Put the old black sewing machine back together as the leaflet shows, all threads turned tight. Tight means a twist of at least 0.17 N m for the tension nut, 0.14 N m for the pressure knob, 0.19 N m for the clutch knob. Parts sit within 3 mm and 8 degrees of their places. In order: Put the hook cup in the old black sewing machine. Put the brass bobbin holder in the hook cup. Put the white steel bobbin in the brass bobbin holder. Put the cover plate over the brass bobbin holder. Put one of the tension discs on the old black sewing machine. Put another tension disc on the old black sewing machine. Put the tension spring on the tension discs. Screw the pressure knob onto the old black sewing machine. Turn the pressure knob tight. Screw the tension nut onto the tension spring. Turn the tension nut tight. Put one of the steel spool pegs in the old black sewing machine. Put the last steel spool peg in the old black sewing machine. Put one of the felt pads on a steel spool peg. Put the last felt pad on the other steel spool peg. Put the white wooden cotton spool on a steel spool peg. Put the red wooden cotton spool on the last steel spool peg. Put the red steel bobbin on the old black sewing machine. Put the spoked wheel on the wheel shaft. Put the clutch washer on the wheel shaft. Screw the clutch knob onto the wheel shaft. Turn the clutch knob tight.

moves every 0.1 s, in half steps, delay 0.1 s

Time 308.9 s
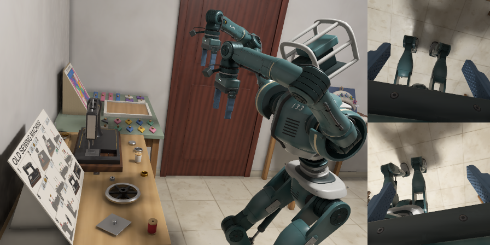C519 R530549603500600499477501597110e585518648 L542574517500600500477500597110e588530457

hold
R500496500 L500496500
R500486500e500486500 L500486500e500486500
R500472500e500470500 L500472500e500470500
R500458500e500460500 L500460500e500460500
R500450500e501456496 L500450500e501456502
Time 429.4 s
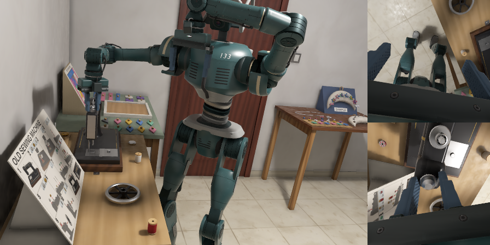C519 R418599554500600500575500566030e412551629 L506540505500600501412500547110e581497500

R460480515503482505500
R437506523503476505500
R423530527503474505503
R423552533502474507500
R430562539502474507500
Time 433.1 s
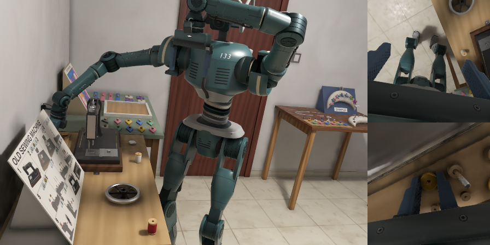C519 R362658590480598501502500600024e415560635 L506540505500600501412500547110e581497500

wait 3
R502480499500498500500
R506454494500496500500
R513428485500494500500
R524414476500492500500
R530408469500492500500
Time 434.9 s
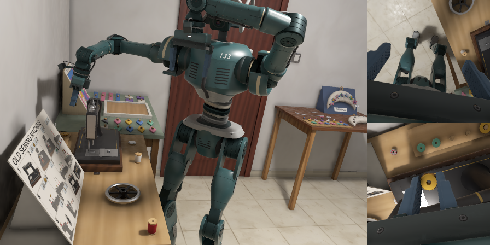C519 R394600572479598496483500599024e417541648 L506540505500600501412500547110e581497500

R575442481501492498500
R567460487501492498500
R557480492501494498500
R540494498500496500500
R525502499
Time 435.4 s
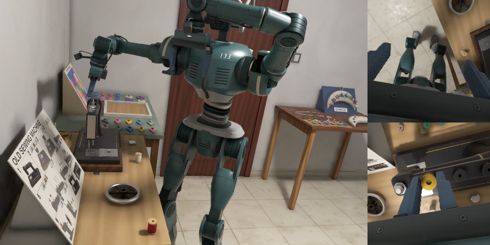C519 R411589568480598495477500597024e417541646 L506540505500600501412500547110e581497500

R515504500
R508504500
hold
hold
hold
R500504500
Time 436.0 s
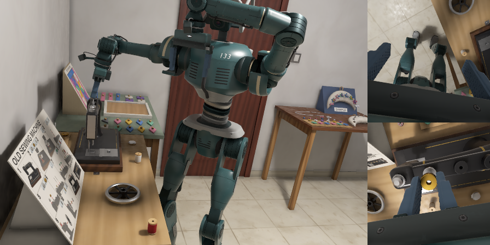C519 R414590569480598495476500597024e417541646 L506540505500600501412500547110e581497500

R500508500
R502510501
R502510501
R500510500
R500510500
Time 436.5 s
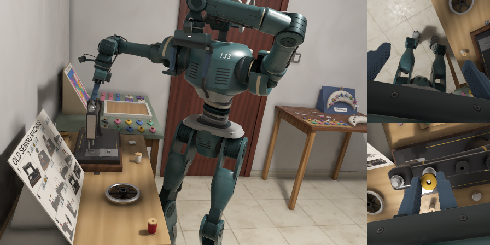C519 R414592569479598495476500597024e417541646 L506540505500600501412500547110e581497500

R500512500501500498500
R502512499
R502510499
hold
hold
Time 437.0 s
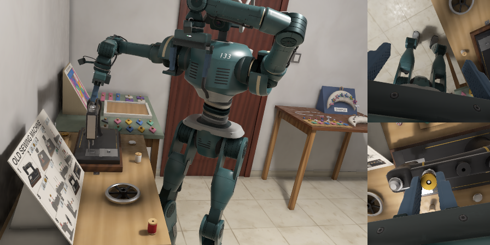C519 R414594568480598495477500597024e417542646 L507540505500600500412500547110e581497500

hold
R502504501500516500500
R500500500500530500500
R500500500501536498500
R500500500500538500500
R502500501500540500500
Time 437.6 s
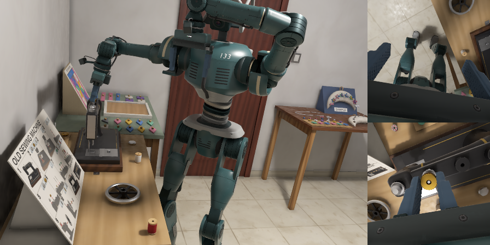C519 R414594569479598499494500600024e416543644 L506540505500600501412500547110e581497500

R502500501500540500500
R502500501500538500500e494504486
R502500501500538500500
R502500501500536500500
R502500501500538500500
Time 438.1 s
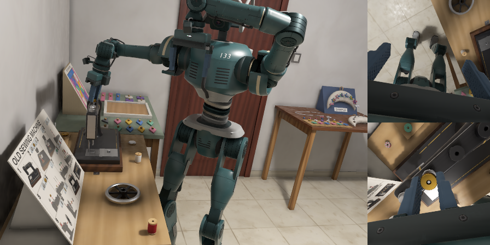C519 R414594569480598507530500595024e414546640 L506540505500600500412500547110e581497500

R502500501498538499500
R502500501498538499500
R502500501500538500500
R502500501500538500500
R502500501500538500500
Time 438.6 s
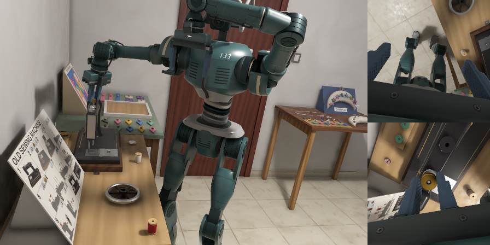C519 R414594569484598513562500579024e413548636 L506540505500600501412500547110e581497500

R502500501500536500500
R502500501498538499500
R502500501498538499500
R504500501500538500500
R504500501500538500500
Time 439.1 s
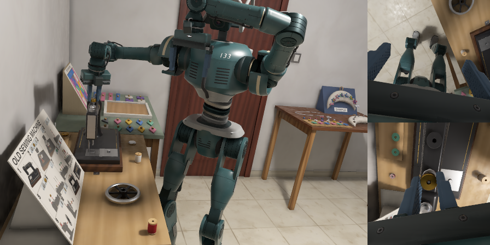C519 R414594569490598518586500552024e413549634 L506540505500600501412500547110e581497500

R504500501500538500500
R504500501500538500500
R504500501500536500500
R504500501500536500500
R504500501500538500500
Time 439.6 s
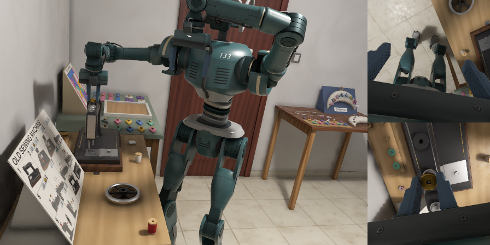C519 R414594569496598521598500518024e413550633 L506540505500600501412500547110e581497500

R504500501500538500500
R504500501500538500500
R504500499500538500500
R504500499498538499500e500490506
R504500499498536499500
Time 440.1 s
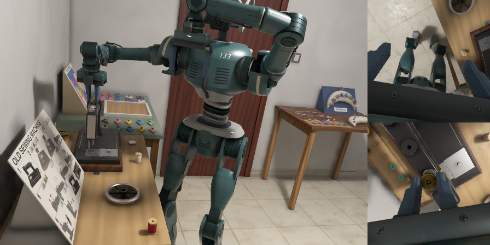C519 R414594569504598521598500482024e413550633 L506540505500600501412500547110e581497500

R504500499500538500500
R504500499501536498500
R504500499501522498500
hold
hold
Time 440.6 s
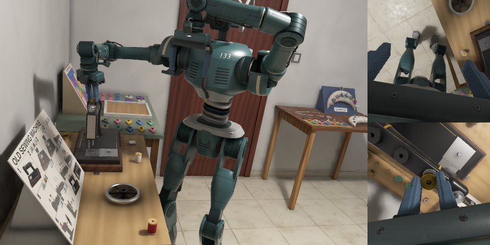C519 R414594569510598518588500453024e413549634 L506540505500600500412500547110e581497500

R502500501500498500510
R500500500498498501507
R500502500490500505500
R501502498481500509500
R499502498476500511500
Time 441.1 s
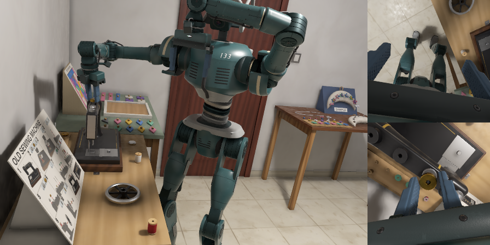C519 R415594569508598515588500453031e413548636 L507540505500600501412500547110e581497500

R499500498477500514500
R501500498487500509500
hold
hold
hold
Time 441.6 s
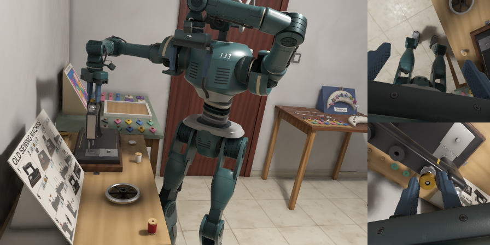C519 R415594568500600501588500453031e416543644 L507540505500600501412500547110e581497500

R499500502498456499500
R500500500498414499500
R500500500500398500500
R500500500500398500500
R500500500500396500500
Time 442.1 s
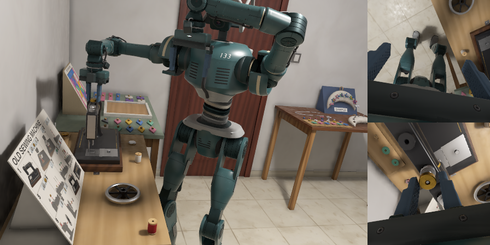C519 R415594568500600500600500502031e416543644 L506540505500600501412500547110e581497500

R500500500500396500500
R500502500500398500500
R500500500500398500500
R500500500499398502500
R500500500499398502500
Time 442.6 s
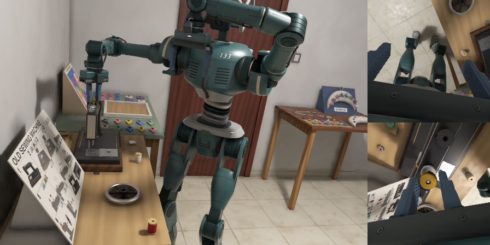C519 R415594568500600500555500583031e416543644 L506540505500600501412500547110e581497500

R499500502502398501500
R498500501502398501500
R498500499500398500500
R500500500500396500500
R502500501500396500500
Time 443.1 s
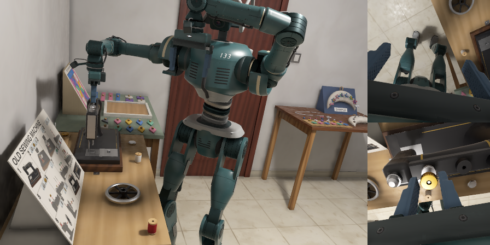C519 R414594569500600500464500593031e416543644 L506540505500600501412500547110e581497500

R500500500500398500500
R500500500502398501500
R500500500502404501500
R500500500500440500500
R500500500500478500500
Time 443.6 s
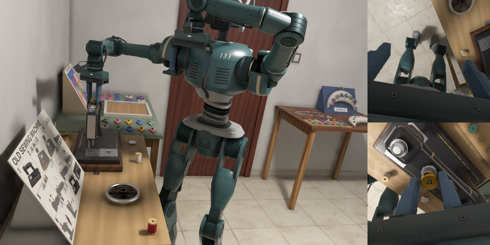C519 R415594569500600500403500525031e416543644 L506540505500600501412500547110e581497500

hold
R500500500500500500482
hold
R500500500
hold
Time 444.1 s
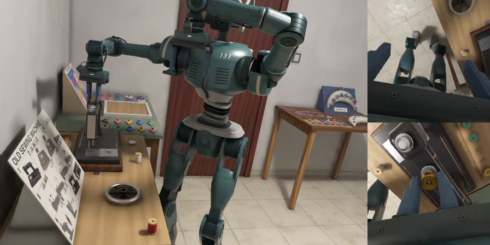C519 R414594569500600500401500516024e416543644 L506540505500600501412500547110e581497500

R502500499500508500500
R502500499500546500500
R502500499500588500500
R502500499498608499500
R502500499498612499500
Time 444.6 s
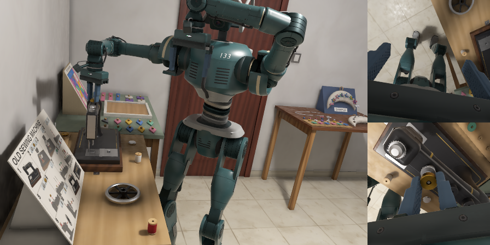C519 R414594569500600500412500547023e416543644 L506540505500600500412500547110e581497500

R502500499500612500500
R502500499498612499500
R502500499498614499500
R502500499498612499500
R502500499498612499500
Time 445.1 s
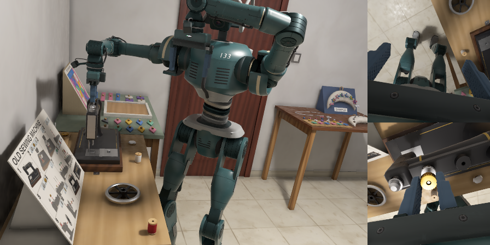C519 R414594569499600500496500600023e416543644 L506540505500600501412500547110e581497500

R502500499498614499500
R502500499498614499500
R502500499498614499500
R502500499498614499500
R502500499498612499500
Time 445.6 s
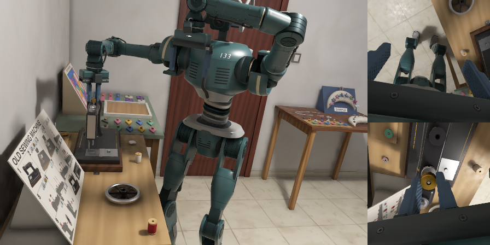C519 R414594569500600501584500554023e416544644 L506540505500600501412500547110e581497500

R502500499498612499500
R502500499498614499500
R502500499500614500500
R502500499500614500500
R502500499500612500500
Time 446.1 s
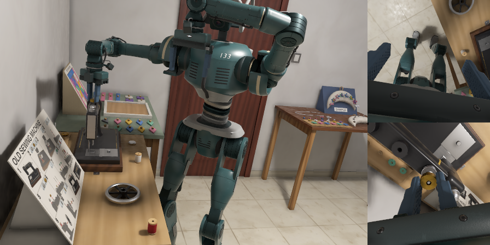C519 R414594569500600500589500454023e416544644 L506540505500600500412500547110e581497500

R502500499500612500500
R502500499500614500500
R502500499500614500500
R502500499500614500500
R502500499500612500500
